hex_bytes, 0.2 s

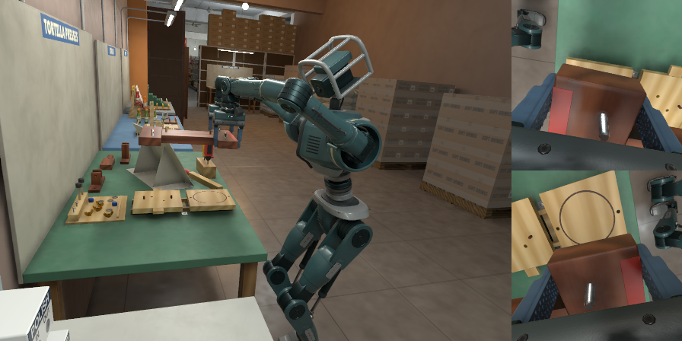R -128 267 1378, -2 100 -1, 97 2 24, 75. L -85 267 1207, -2 100 0, -97 -2 -24, 75. Base. Camera 1387, 2 29 96, 100 -8 0

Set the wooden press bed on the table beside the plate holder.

8008008008008008006908008008008008008006907F894D800
